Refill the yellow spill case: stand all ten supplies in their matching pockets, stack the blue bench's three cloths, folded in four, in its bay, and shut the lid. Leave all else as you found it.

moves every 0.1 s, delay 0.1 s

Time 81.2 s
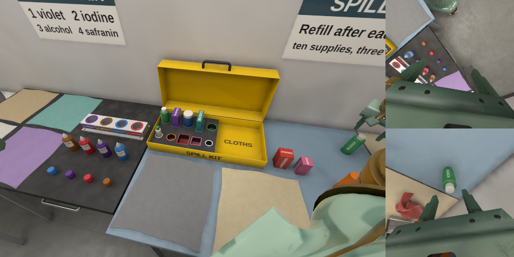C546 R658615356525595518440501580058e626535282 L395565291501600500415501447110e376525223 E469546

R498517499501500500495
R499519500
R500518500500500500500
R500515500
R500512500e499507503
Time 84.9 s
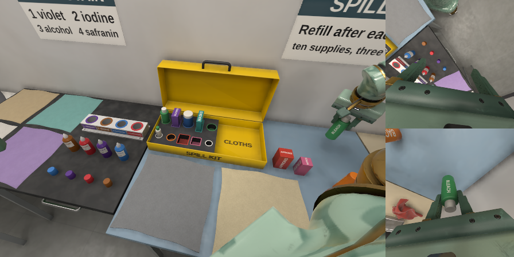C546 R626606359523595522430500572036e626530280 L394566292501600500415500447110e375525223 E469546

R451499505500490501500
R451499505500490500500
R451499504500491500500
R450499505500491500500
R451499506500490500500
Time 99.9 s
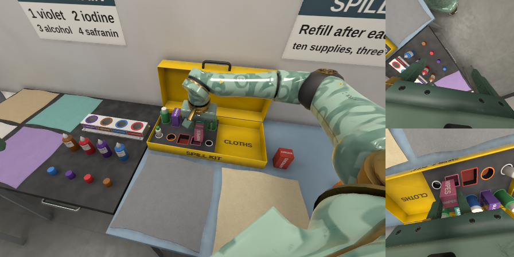C546 R504619362504598517402501519033e571556335 L394566292501600500415501447110e376525223 E469546

R497506500
hold
hold
R500499500
hold
hold
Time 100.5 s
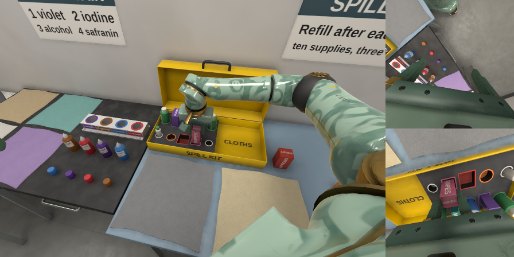C546 R502621363504598517402500519033e570557335 L394566292501600500415501447110e376525223 E469546

R500501500
R500502500
R500503500
R500503500
R500504500
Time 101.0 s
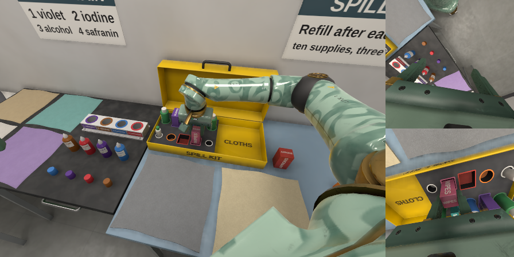C546 R502622363504598517402500519033e569558335 L394566292501600500415501447110e376525223 E469546

R500506499
R500507499
R501508500
R501508500
R500508500
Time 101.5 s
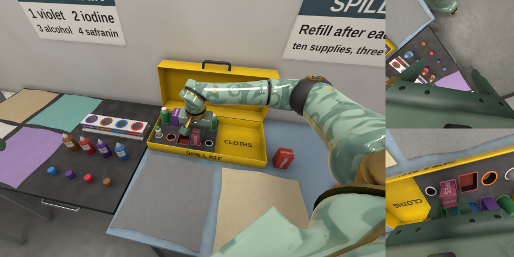C546 R502626363504598517402500519033e569560335 L394566292501600500415501447110e376525223 E469546

R500507499
R500507499
R500505499
R500503500
hold
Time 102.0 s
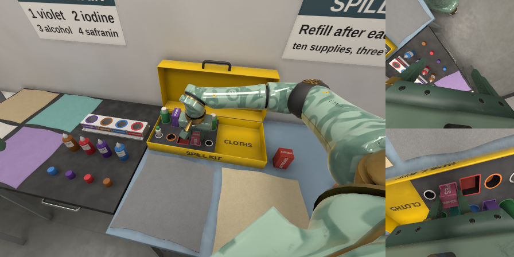C546 R502630363504598517402500519033e568561334 L394566292501600500415501447110e376525223 E469546

hold
R500500500500499500512
hold
R500500500500500500500
hold
hold
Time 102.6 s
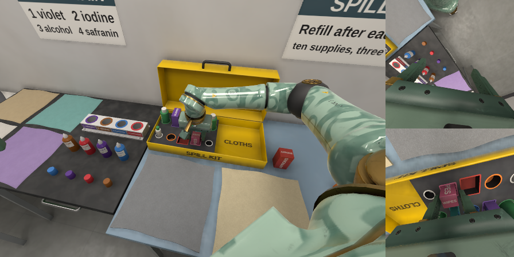C546 R502630363504598517402501519045e568561334 L394566292501600500415501447110e376525223 E469546

hold
R501492500
R501484499
R502476498
R504470495
R510465491
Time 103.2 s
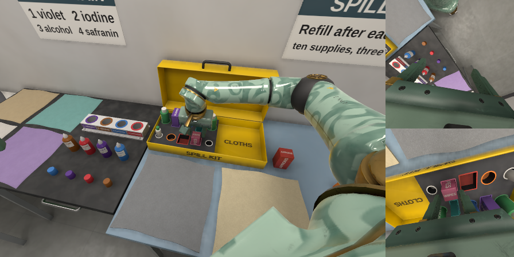C546 R503620362504598517402500519045e571557335 L394566292501600500415501447110e376525223 E469546

R516465487500501500503
R521472486500505500500
R524482487499510499504
R527491490499514499500
R528497493500517500500
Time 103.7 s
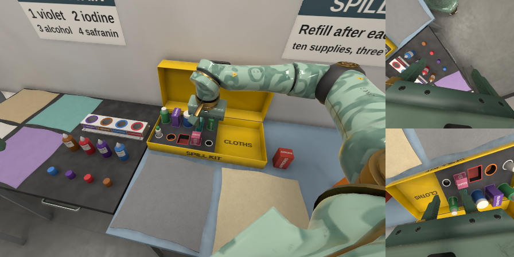C546 R514608356506598517405500531049e581550333 L394566292501600500415501447110e376525223 E469546

R528500493500518500500
R528500493500518500503
R528500493499517499500
R528500493499517499500
R528500493500518500500
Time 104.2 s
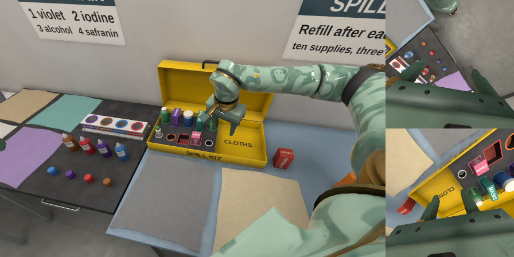C546 R530608352511598513422500562052e592549327 L394566292501600500415501447110e376525223 E469546

R528499493500518500503
R528499493500517500500
R528500493500517500500
R527500493500517500500
R528500492500518499503
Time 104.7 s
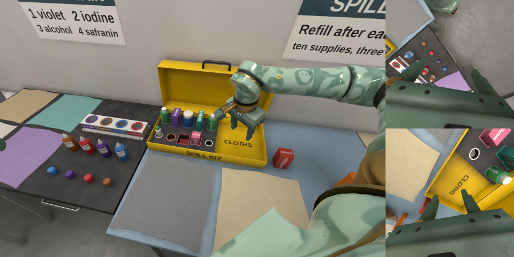C546 R543608349514599510443500582055e603546319 L394566292501600500415501447110e376525223 E469546

R528500492500518499500
R528499493500517500500
R527499493500517500500
R527499493500518500500
R527500493499518500500
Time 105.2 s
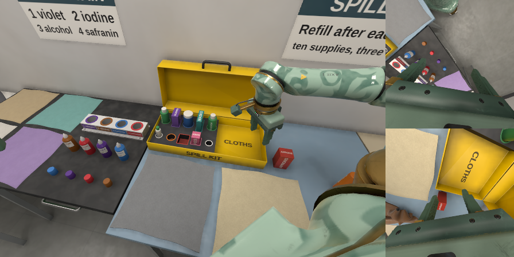C546 R558608346517598505472500596058e612541310 L394566292501600500415501447110e375525223 E469546

R527500493499517500504
R527500493500517500500
R527500493500518500500
R527500493500518499500
R526500493500516499500
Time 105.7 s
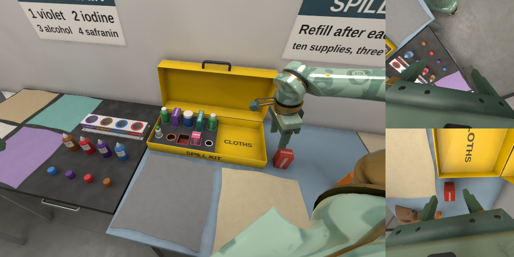C546 R572608343517599499504500600062e619536300 L394566292501600500415501447110e375525223 E469546

R523505494500513500500
R520511495500510500503
R515516497500506500500
R511518499500503500500
R508518499
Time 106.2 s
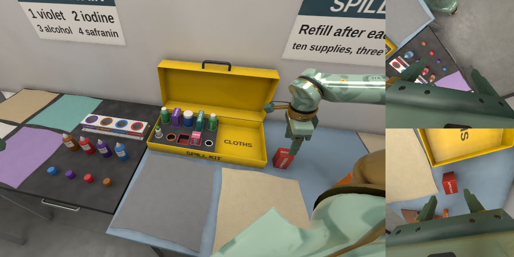C546 R582615341517598496521500598065e621534295 L394566292501600500415501447110e375525223 E469546

R506515499
R503508499
hold
hold
hold
R499506500500500500494
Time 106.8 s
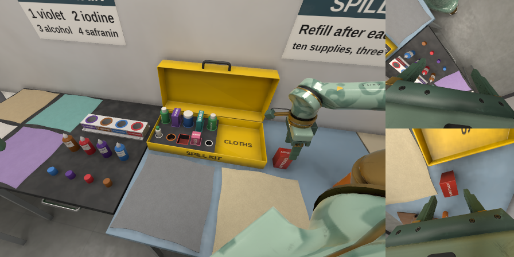C546 R584619340517598496520500598065e621534296 L394566292501600500415501447110e376525223 E469546

R499512500
R499517501
R500519500500499500495
R500517499
R500513499
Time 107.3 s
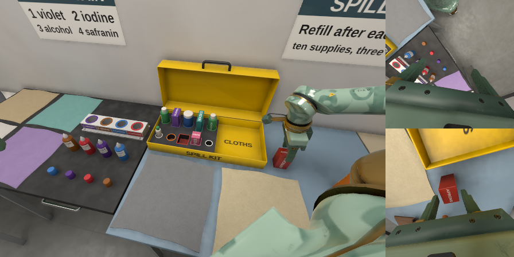C546 R583626340517598496520500598054e619536299 L394566292501600500415501447110e376525223 E469546

R500508500
hold
hold
hold
R500499499501500500494
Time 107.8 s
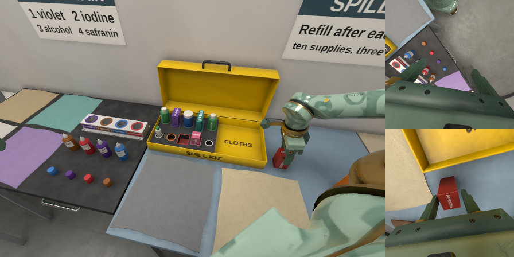C546 R583629341517598496519500598054e619537300 L394565292501600500415501447110e376525223 E469546

hold
R500499500500500500494
R500500500
R500500500500500500494
hold
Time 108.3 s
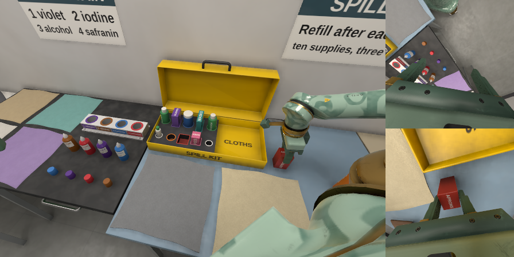C546 R583629340517598497519500598039e619537300 L394566292501600500415501447110e376525223 E469546

R500499499500500500494
hold
R500500500
hold
hold
R500493500
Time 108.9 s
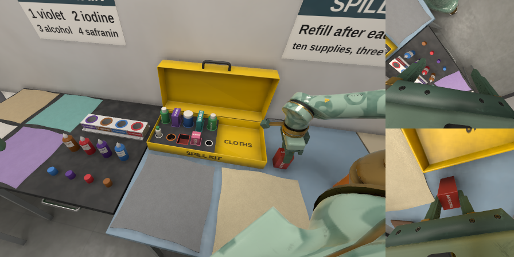C546 R583629340517598497519500598039e619537300 L394566292501600500415501447110e376525223 E469546

R500486500
R500478500
R500472499
R496465501
R491462503
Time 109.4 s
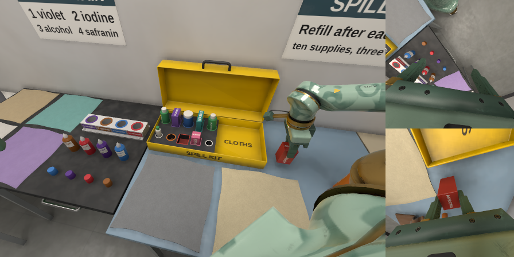C546 R583617341517599497519499598039e621533296 L394565292501600500415501447110e375525223 E469546

R484467505499497500500
R478475506499493500500
R474487507500488500500
R474496507500485500500
R474499507500483500500
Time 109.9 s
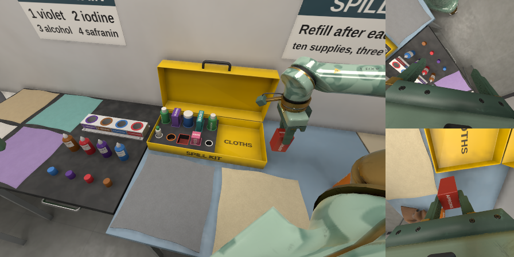C546 R571606344517599499504500600039e618536301 L394566292501600500415501447110e376525223 E469546

R474499507500483500500
R473499508501483500500
R473500507500483500500
R474500507500482501500
R474499507500483501500
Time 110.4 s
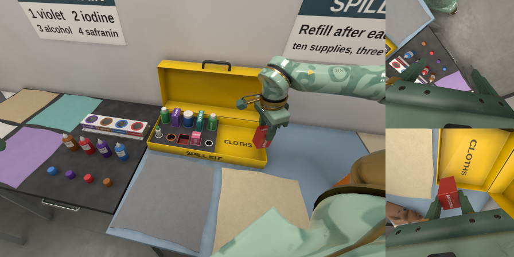C546 R557606348517599504473500596039e611542311 L394566292501600500415501447110e376525223 E469546

R474499507501483500500
R473499507501483500500
R473500507500483500500e483506517
R474499507500483500500
R474499507500483500500
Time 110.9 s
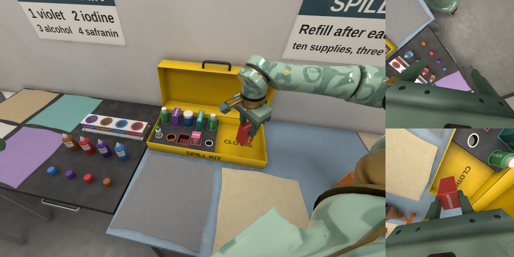C546 R543605352515598510444500583039e602546320 L395565291501600500415501447110e376525223 E469546

R474499506500483500500
R473499507500482501500
R473499507500482501500
R470499507500483500500
R467499508501483500500
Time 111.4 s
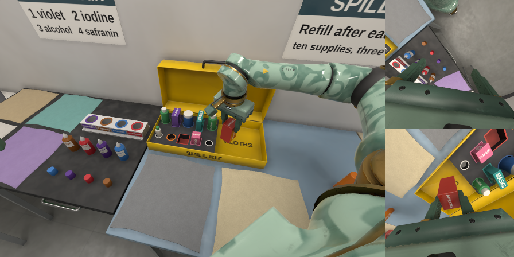C546 R528605355511599513421500561039e592549327 L395565292501600500415500447110e375525223 E469546

R461500510501483500500
R456499512500483501500
R453499512500483501500
R453499512501484501500
R455501511501484500500
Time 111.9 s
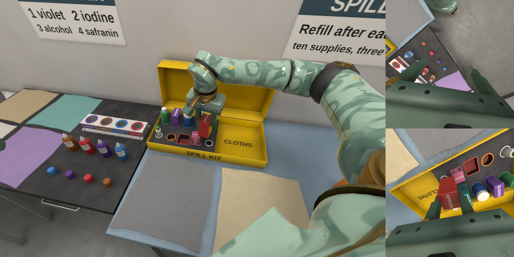C546 R505605361506599516406500534039e572551336 L395565291501600500415500447110e376525223 E469546

R458503510501485500500
R468511508500490501500
R478520506500495501500
R488524503
R494523501
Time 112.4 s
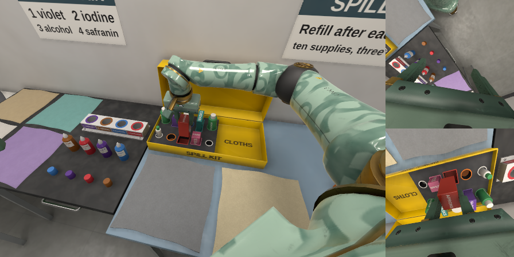C546 R490613365504599517402501519039e558554338 L395565291501600500415501447110e376525223 E469546

R498518500
R500513499
R500507500
hold
hold
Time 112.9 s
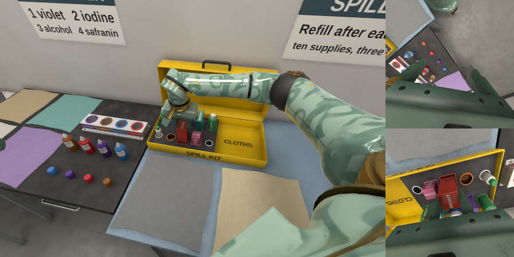C546 R489619365503598517402500519039e557558337 L395565291501600500415501447110e376525223 E469546

R501499499
hold
R501500499
R500501499
R500502499
R500503499
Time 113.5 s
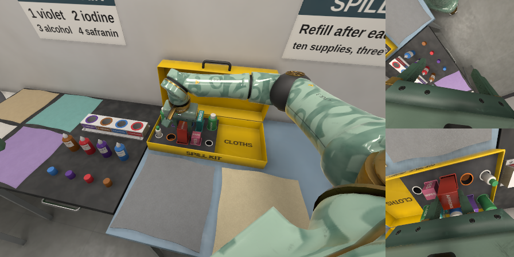C546 R489619365503598517402500519039e557558337 L395565291501600500415501447110e376525223 E469546

R500503499
R500504500
R501505500
R501506500
R500508500e499508498
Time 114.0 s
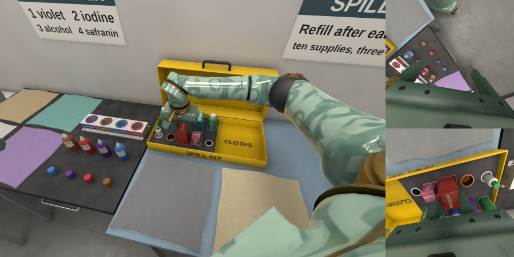C546 R489622365503598517402500519039e557559337 L395565291501600500415501447110e376525223 E469546

R500509499
R500508499
R500507499
R500507500
R500506500
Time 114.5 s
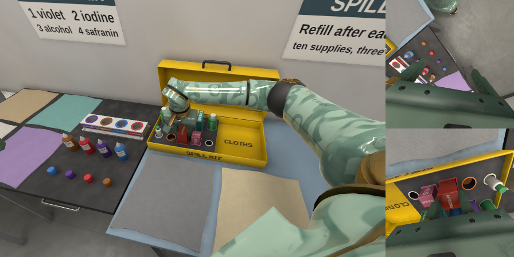C546 R489626365503598517402500519039e556562336 L395565291501600500415501447110e376525223 E469546

hold
hold
R501500499500500500510
R501500499500500500506
hold
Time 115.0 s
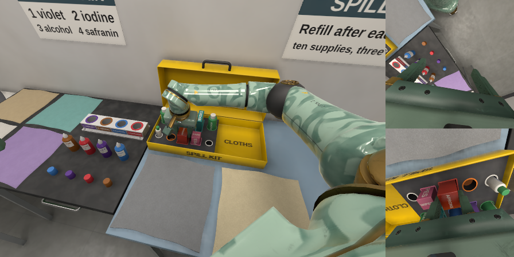C546 R490628365504598517402500519049e556563336 L395565291501600500415501447110e376525223 E469546

hold
hold
hold
R500492500
R500484500
R502476498
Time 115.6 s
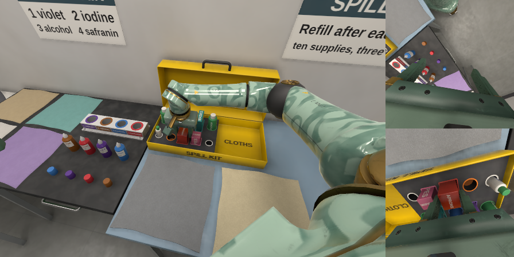C546 R489626365503598517402500519045e557561336 L395565291501600500415501447110e376525223 E469546

R505471495500500500503
R512467490
R520468485500501500500
R530476484500503500500
R538484485499505500500
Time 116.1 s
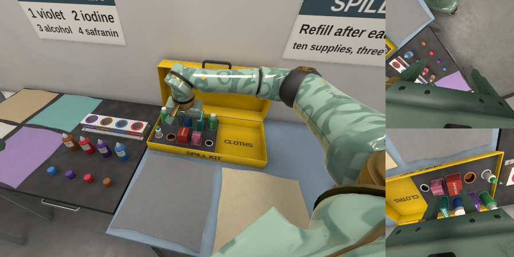C546 R496610360503598518402499520048e567553337 L395565291501600500415501447110e376525223 E469546

R545492487499506499500
R548497488499507499500
R549500488499508500500
R549500488499508500503
R549499488500508499500
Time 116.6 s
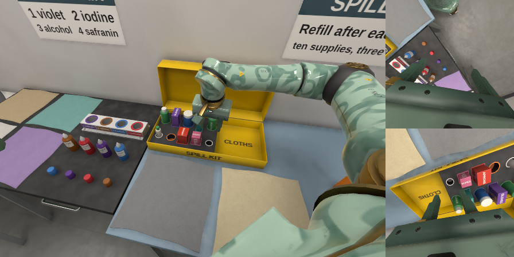C546 R519607354505598517405499531048e590549328 L395565291501600500415501447110e376525223 E469546

R549499488500508499500
R549500488500508500500
R549500488499508500500
R549499488499508500500
R548499488499508499500
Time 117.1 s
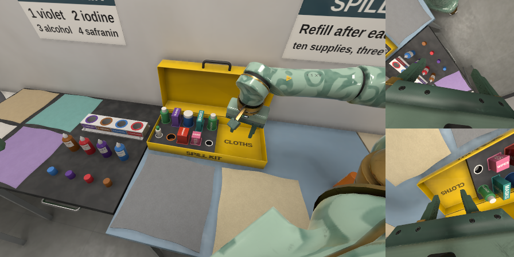C546 R545607348507598516410499544051e610542312 L395565291501600500415501447110e375525223 E469546

R547499488500508499500
R547499487500508500503
R546499483500508500500
R546500480499509500500
R544501479499509500500
